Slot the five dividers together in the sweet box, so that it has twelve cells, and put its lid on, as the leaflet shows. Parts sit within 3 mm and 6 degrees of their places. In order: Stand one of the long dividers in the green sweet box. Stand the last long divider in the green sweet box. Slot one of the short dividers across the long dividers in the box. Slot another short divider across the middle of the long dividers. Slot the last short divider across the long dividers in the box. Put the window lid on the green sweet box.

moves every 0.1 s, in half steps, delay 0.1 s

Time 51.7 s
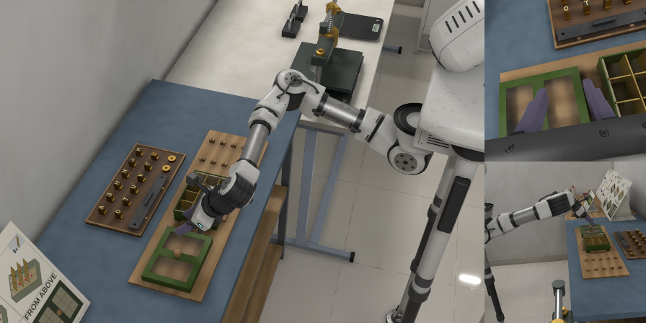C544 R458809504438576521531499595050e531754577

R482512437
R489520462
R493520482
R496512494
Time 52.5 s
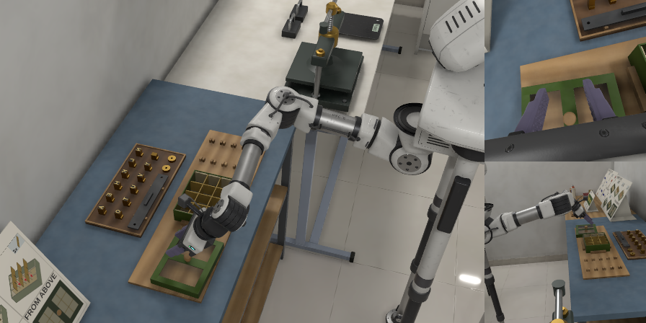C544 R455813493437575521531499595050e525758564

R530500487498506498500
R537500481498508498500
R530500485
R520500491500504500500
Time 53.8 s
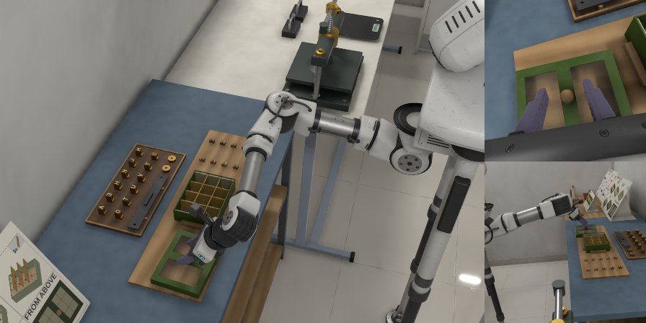C544 R462819489440576524536499593050e524760561

R500512500
R500504502
hold
R500500500500500500460
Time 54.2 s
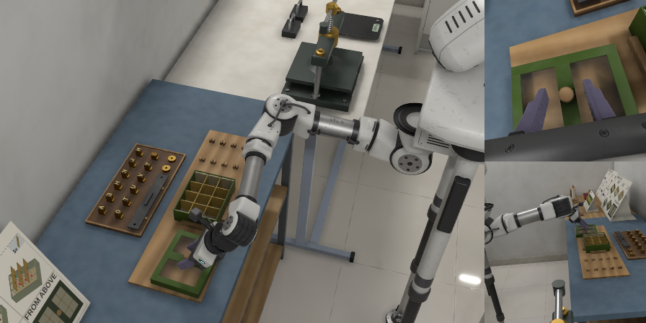C544 R462822489440576524536500593050e524762561

R500500500500500500460
R500500500500500500460
hold
R500500500500500500465
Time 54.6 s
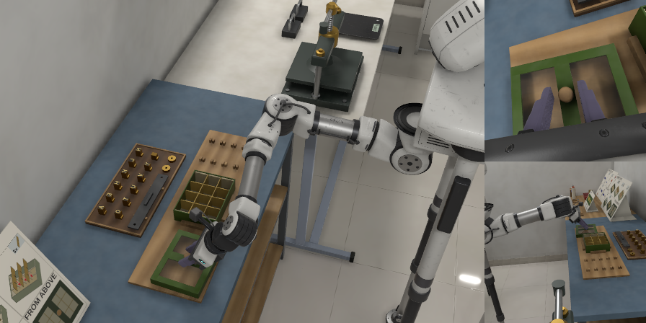C544 R462822489440576524536500593028e524762561

hold
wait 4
R500484500
R500464500
R500436502
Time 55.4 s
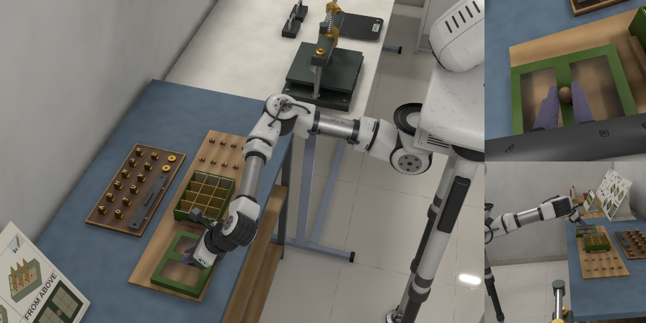C544 R462822489440576524536500593018e524761561

R502420508
R507432540e521456541
R512458578500498500500
R515484605
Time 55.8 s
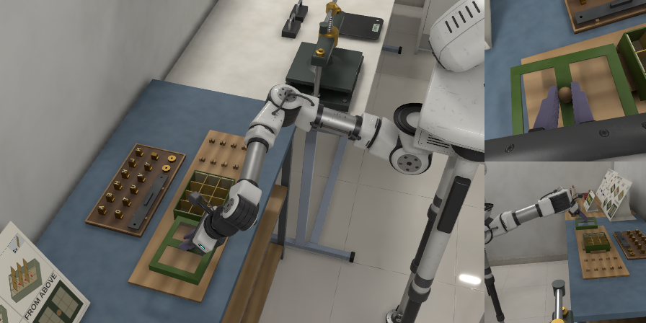C544 R462808492440576523536500593018e526754564

R517494611500498500500
R519500613502498500500
R519500613502498500500
R519500611500498500500
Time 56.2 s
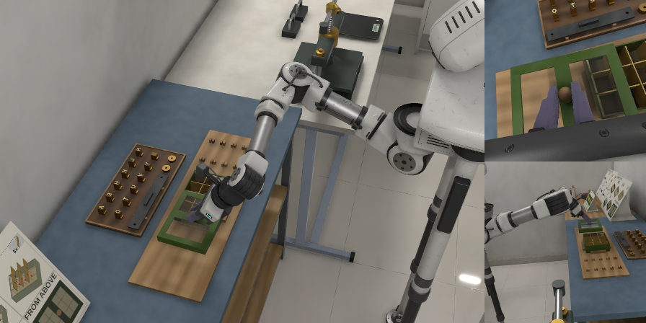C544 R466805514439576522534500594018e535751584

R519502609500498500500
R517504597500498500500
R514508580500498500500
R508518552
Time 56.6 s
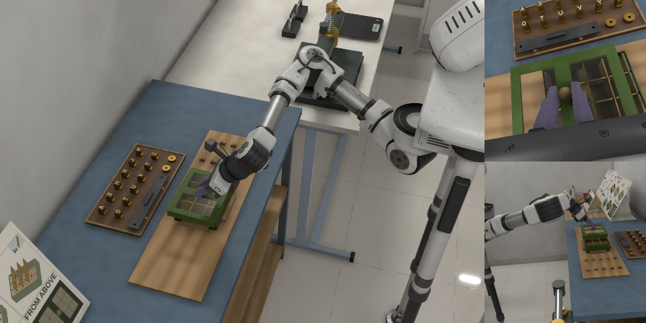C544 R470806535438576521532500595018e548751602

R503524530
R502518510502500500500
hold
hold
